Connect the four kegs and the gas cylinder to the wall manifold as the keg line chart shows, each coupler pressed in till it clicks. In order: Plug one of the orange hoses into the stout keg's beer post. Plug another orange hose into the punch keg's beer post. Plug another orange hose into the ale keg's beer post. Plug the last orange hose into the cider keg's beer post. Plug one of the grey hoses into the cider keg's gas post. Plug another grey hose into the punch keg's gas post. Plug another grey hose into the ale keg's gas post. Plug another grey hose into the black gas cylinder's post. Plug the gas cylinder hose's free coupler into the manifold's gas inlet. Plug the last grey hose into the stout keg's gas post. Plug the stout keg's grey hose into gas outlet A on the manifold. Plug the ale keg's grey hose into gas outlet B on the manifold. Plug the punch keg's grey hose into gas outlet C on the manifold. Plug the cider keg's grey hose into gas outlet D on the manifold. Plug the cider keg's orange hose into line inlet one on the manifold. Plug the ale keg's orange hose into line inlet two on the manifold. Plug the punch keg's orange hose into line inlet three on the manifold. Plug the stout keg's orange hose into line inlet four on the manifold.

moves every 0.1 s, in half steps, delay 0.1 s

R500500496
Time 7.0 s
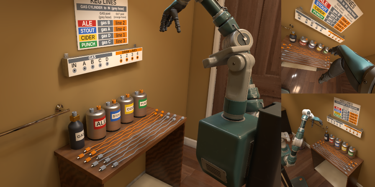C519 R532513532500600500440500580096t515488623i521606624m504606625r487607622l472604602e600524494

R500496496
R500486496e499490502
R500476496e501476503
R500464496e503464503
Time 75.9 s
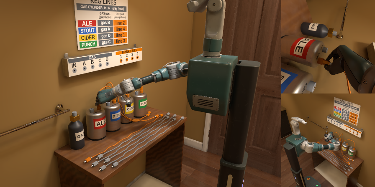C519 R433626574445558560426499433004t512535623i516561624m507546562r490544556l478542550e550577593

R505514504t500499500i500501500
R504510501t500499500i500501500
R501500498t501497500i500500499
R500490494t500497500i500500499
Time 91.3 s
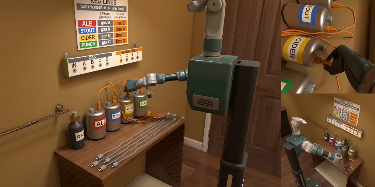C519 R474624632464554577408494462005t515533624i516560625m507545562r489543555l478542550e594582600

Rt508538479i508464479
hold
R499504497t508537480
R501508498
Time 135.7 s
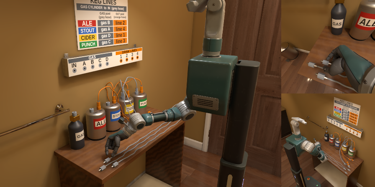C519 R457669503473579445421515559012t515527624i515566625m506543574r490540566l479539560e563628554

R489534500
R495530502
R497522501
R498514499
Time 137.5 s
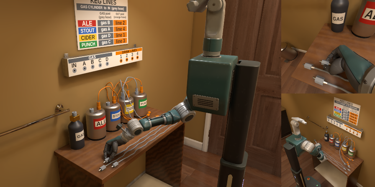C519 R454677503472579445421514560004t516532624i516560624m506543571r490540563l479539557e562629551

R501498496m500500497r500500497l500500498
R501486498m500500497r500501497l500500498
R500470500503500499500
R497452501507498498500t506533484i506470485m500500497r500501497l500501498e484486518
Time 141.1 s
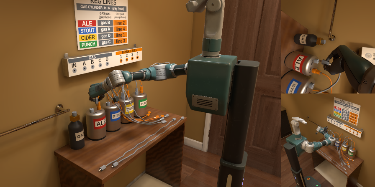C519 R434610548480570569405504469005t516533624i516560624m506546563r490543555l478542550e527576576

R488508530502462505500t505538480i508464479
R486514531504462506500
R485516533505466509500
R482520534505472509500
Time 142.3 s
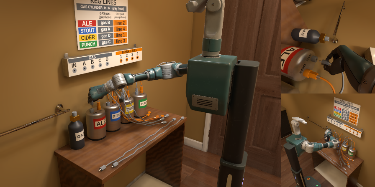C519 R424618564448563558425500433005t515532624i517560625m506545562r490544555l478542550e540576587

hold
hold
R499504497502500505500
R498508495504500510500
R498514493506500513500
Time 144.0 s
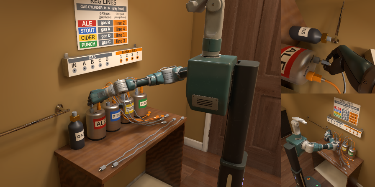C519 R423622563443556560426495433006t516532624i517560625m506546562r490543556l478542551e542584585

R503512499t504521492i502482492
R502512501t505525490i503478490
R502512501t505529488i504474488
Rt505532485i504470485
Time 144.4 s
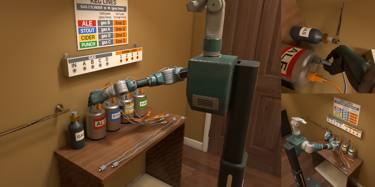C519 R423623563442556560426495433005t516533624i520560625m506546562r490543556l478542551e543585585

Rt506535483i504467482
Rt508539479i507465479
Ri508465480
R501504498
hold
R503510499e498498499
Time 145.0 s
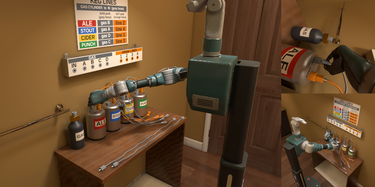C519 R423624563443556560426495433004t515534624i516560624m507546562r490543556l478542551e543585585

R504514500
R504518500
R506524502
R505526504
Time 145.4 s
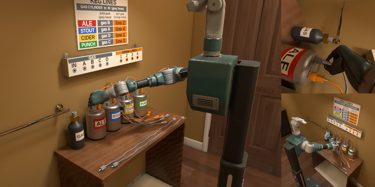C519 R424624563442556560426494433004t514534623i516560624m507546562r490543556l478542551e543585585

R507528505
R505528504
Rt509536481i508463479
hold
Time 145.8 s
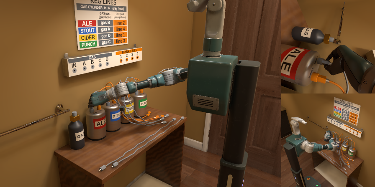C519 R424626563442555559426494433003t513535623i516561624m507546562r490543556l478542551e543586585

R505520504
Rt508528488i506471486
R505518504t503510497i502489497
R504514501t500499500i500501500
R502510501t500499500i500501500
R501502498t501498500i500500499
R502492494t500497500i500500499
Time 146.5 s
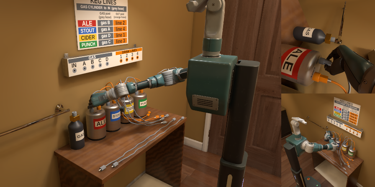C519 R424627564443556560425495433007t513533623i515565625m507546562r490543556l478542551e543586585

R503486493t500497500i500501500
R507484488
R513484484
R520484476498502499500
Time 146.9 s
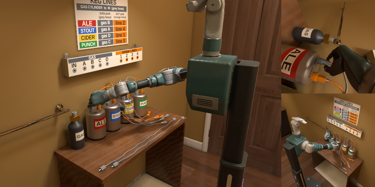C519 R425625562443556560425495434010t513531623i515566625m507546562r490543556l478542551e543585585

R527482470494504500500t501497500m500499504r500498503l500499503
R533482459490508498500t502497501i500499500m500499506r500497504
R540486453484512498500i500500501m500499505r500500505l501498506
R544494449477516497500m500498505r500500503
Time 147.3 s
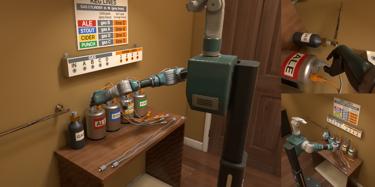C519 R431622556446560559423492437012t514528624i515566625m507544566r490541559l478541554e545586586

R544500449471518497500m500498504r500500502l500500503e509522495
R544506449469520496500m500499504r500500502l500500502
R544506449467522496500r500500502
R543510446468522494500m500500502r500500502
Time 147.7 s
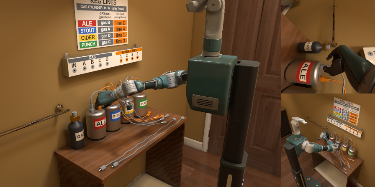C519 R440622546455573551415482450012t514527624i515566626m507542571r490541563l478540558e547591585

R540510447467522496500m500501502r500500502l501500501
R540512447467522496500
R540512447467522496500r500500502
R538512446467522496500m499501501r500499501e504532478
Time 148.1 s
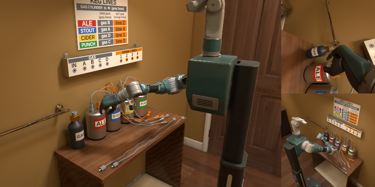C519 R449625535464585539408475469012t514527624i515566626m507543573r490541565l479539559e549599581

R538514446467522496500r500499501
R538514446469520496500
R538516446469520496500
R538516446467522496500
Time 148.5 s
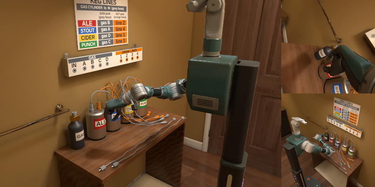C519 R457628524471593522404473490012t514527624i515566626m506544574r490540566l479539559e550606576

R538516446468522494500
R538514446468522494500
R540516447467522496500e517536468
R540518447467522496500
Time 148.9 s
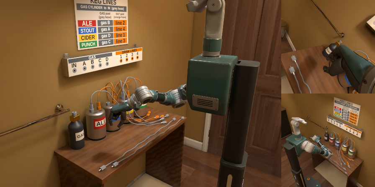C519 R465632513477597503403477511012t514527624i515566626m506544574r490540566l479539559e553615568

R538520448467520496500
R533522450467520496500
R528528455469522496500
R520538461467522496500
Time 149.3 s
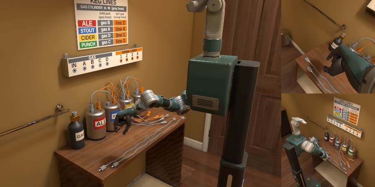C519 R472636502479596483406484530012t514527624i515566626m506544574r490540566l479539559e558623561

R513546467467522496500
R504554474467520496500
R498560478467520496500e539522472
R494564483467522496500e536518474
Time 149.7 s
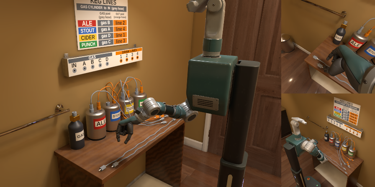C519 R474645495478591464411497546012t514527624i515566626m506544574r490540566l479539559e566630553

R490566487469522496500e534518473
R488566491473518498500e531516476
R488562497479514498500e524512482
R489552500486510499500e516508487
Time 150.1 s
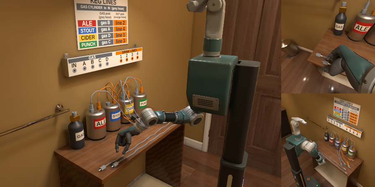C519 R472659493475582449419510557012t514527624i515566626m506544574r490540566l479539559e573634548

R490542503490508498500e510504491
R492528503e506502496
R497518503497502501500e503500499
R500508500
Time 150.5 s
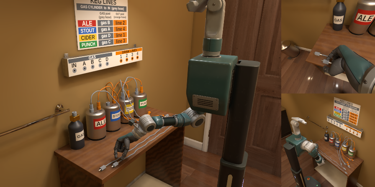C519 R470666493473579445422515560012t514527624i515566626m506544574r490540566l479539559e575635545

R501502498
hold
hold
R494508498
R490516498
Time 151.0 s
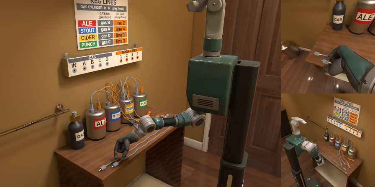C519 R470667494472579445422515560012t514527624i515566626m506544574r490540566l479539559e576635546

R486528499
R486534499500502500500
R492536499
R499532497
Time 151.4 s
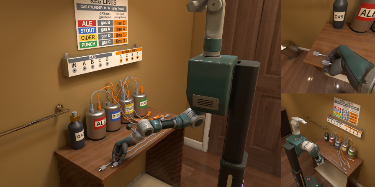C519 R467673494472579445422515561012t514527624i515566626m506544574r490540566l479539559e574635544

R503524497
R503514497
R504512495i499501500
hold
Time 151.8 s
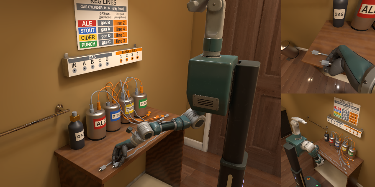C519 R467676494471578445422514561012t514527624i516565626m506544574r490540566l479539559e575635542

Ri499502500
hold
Rt501502500i499499500
Rt500505500i499497500
hold
Rt500504500i500496500
Rt500499500i500496500
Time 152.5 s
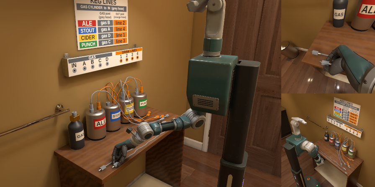C519 R466676494471578445422514561008t515531624i516564625m506544574r490540566l479539559e575635542

Rt502514496i502487496m500500499r500500499l500500499
Rt504530488i505473488m500500497r500500497l500500497
Rt506541479i507463479
Ri507465480m500500497r500500497
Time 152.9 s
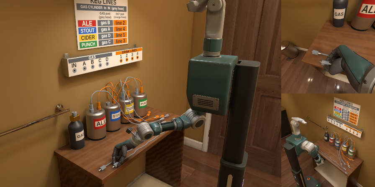C519 R466676494471578445422514561005t515532624i515560624m506544573r490540565l479539558e575635542

Rt505540478m500500497r500500497l501501498
Ri507465480m500500497l501501498
R503504499t505539479m500500497r500500497l501501498
R501500498m500500497l500500498
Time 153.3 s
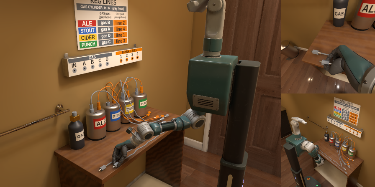C519 R467677493471578445422514561003t515534624i517560624m506544569r490540561l479540555e575635542

R501488498m500500497r500501497l500500498
R501474498503500499500e491496512
R497454501507498498500t506536481i506467482m500500497r500501498l500501498
R495442502512496498500t506529487i504473488r500501498
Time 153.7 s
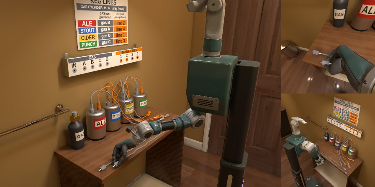C519 R467674493472579445422515561003t513534624i516560624m506544566r490541558l479540553e574635543

R491432501517494496500t506522492i503481493m500500497r500501498l500501498
R490428498523492492500t506518494i501484494m500501498
R487424499530490490500t506520493i501481493r499501499
R487422501534490490500t506525490i503478491r499502499e425474505
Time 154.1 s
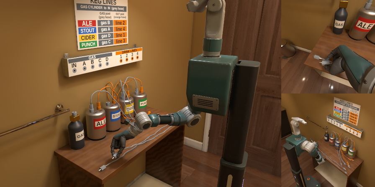C519 R466662495476586454420510560004t513533624i517561625m506545563r490542556l478542551e567633545

R484424502537488489500t506530487i505474488e417466504
R481426503537488489500t506533484i505470485r500501500e416462499
R478432506537488487500t506536482i504467482e418458495
R474436511539490488500t507539478i506464479e418454495
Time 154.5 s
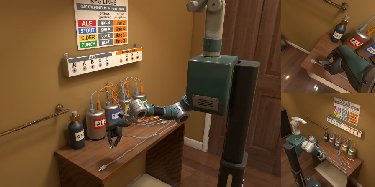C519 R463646496486596475416502555004t514534624i517561625m506545562r490543555l478542550e552627545

R469438513539490489500t506533484i505470485
R466442516537488489500t506525490i504477490m500501499r500501499l500501499
R466444516537488489500t505518494i502484494e428436502
R465444518537488489500e426420514
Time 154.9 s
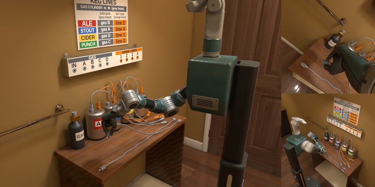C519 R457634501495600501412495548004t515534624i515561625m506545562r490543555l478542550e536617544

R464446520537488489500t503519493m500499501l500499501e427404523
R461448521537490489500t502522492i503482493r500499501e432398520
R459452522537490489500t501520493i502483494e439396512
R457454526537488489500t501519493i502484494e446396506
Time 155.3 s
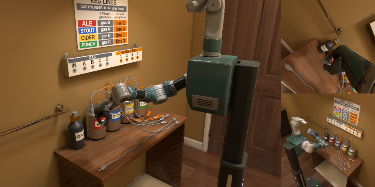C519 R449623506502596527408491538005t517533624i516561625m506545562r490544555l478542550e521599547

R455456527537488489500t502524491i504480492e454396501
R453458531536490491500t502528488i504476489e462402493
R451460530536490491500t503531486i505472487e471422482
R451460530534488490500t504534483i503468483e479446477
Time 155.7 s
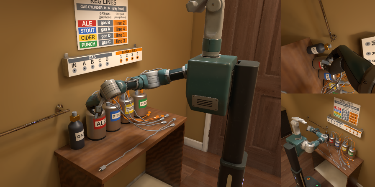C519 R440614513506585552405489529004t516533624i519561625m506545562r490543556l478542551e511578547

R456464530532486489500t507533484i500470484e485458479
R460468529530482490500t509529487i503473487
R467476524522478489500t508525489i503478490
R472482521513474490500t507519493i502485494
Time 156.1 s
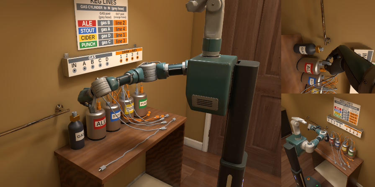C519 R430606520506571571402492517004t513534624i516560624m506545562r490543556l478542551e508568543

R479490520504470489500t504519493
R485494516500466489500t501519493
R489498513494464487500i503483494
R489500513493462486500t499518493
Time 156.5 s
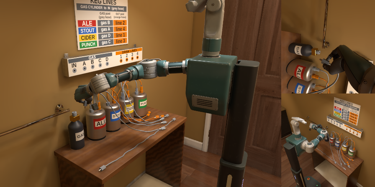C519 R424604524496566575400499496004t519534624i516561625m506545562r490543556l478542551e509565549

R488500515493462486500t499520492i503481493
R489500513494462489500t500524490i504477490e521492545
R489502513495464491500t500528488i505473488
R489502513495464496500t501532485i506470485
